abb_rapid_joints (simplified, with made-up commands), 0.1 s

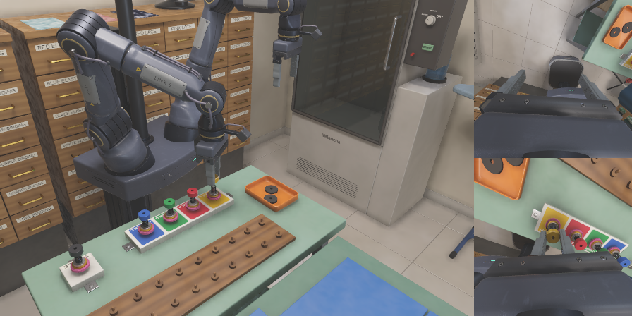R joints 2 22 17 102 -29 65 -167, 438 -180 88, 0 0 -100, 26 -97 0, 26. L joints -24 14 -11 78 -17 92 13, 443 213 260, 0 0 -100, 0 -100 0, 110. Torso joints 460. Base. Camera 928 -832 624, -46 73 -50, 84 54 1
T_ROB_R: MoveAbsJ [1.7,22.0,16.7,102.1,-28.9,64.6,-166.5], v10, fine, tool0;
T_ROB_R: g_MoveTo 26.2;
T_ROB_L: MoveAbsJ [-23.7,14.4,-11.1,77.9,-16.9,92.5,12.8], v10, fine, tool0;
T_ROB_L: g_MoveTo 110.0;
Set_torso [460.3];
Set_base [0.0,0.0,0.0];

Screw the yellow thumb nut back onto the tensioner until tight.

T_ROB_R: MoveAbsJ [1.9,22.2,16.8,101.6,-28.5,65.1,-167.0], v20, fine, tool0;
T_ROB_R: g_MoveTo 0.0;
